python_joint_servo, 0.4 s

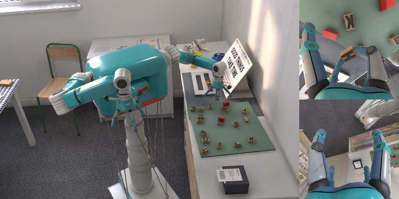R joints 99 53 -60 90 -72 110 154, 446 -183 439, -1 0 -100, 0 100 0, 126, tips 0 -73 123, 72 0 123, 0 72 123, -72 0 123. L joints -44 44 39 123 -115 94 -43, 125 558 85, 6 -7 -100, 84 -53 9, 36, tips 0 24 123, 90 0 113, 0 -26 123, -90 0 114. Torso joints 546. Base. Camera 1445 -520 1288, -74 33 -58, 46 89 -8
right.servo_j([1.727, 0.920, -1.041, 1.579, -1.249, 1.919, 2.691])
right.gripper.move(0.126)
right.move_thumb(0.000, -0.073, 0.123)
right.move_index(0.072, 0.000, 0.123)
right.move_middle(0.000, 0.072, 0.123)
right.move_ring(-0.072, 0.000, 0.123)
left.servo_j([-0.771, 0.765, 0.679, 2.149, -2.000, 1.648, -0.750])
left.gripper.move(0.036)
left.move_thumb(0.000, 0.024, 0.123)
left.move_index(0.090, 0.000, 0.113)
left.move_middle(0.000, -0.026, 0.123)
left.move_ring(-0.090, 0.000, 0.114)
torso.move(0.546)
base.move(0.000, 0.000, 0.000)

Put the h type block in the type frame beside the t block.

left.servo_j([-0.966, 0.472, 0.914, 2.160, -1.992, 1.614, -0.462])
left.gripper.move(0.021)
left.move_thumb(0.000, 0.022, 0.123)
left.move_middle(0.000, -0.022, 0.122)
left.move_ring(-0.094, 0.000, 0.111)
